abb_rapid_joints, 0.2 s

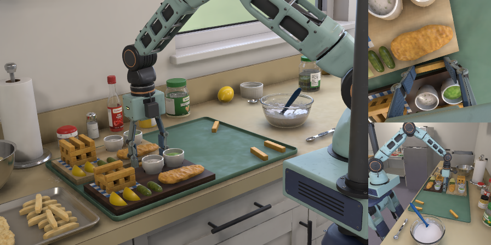R joints -43 45 -20 88 18 50 14, 516 269 26, 0 0 -100, 4 -100 0, 74. Torso joints 410. Base. Camera -625 803 541, 82 -47 -32, -51 -86 -6
MoveAbsJ [-42.7,45.0,-20.0,88.4,18.2,50.0,14.2], vmax, fine, tool0;
g_MoveTo 74.5;
Set_torso [410.2];
Set_base [0.0,0.0,0.0];

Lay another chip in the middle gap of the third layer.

MoveAbsJ [-43.0,43.8,-20.3,88.3,17.7,51.3,14.5], vmax, fine, tool0;
g_MoveTo 71.4;
